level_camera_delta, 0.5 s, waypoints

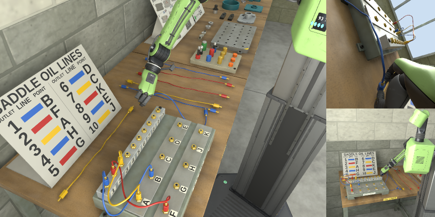R -78 670 809, -46 89 -2, 0 -2 -100, 2, tips 17 35 106, 18 58 109, 6 45 63, -10 43 56. Base. Camera 706, 2 65 76, 100 -3 0

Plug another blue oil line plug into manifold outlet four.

R524530521502491514498t501510495i502488494m500500500r500500500
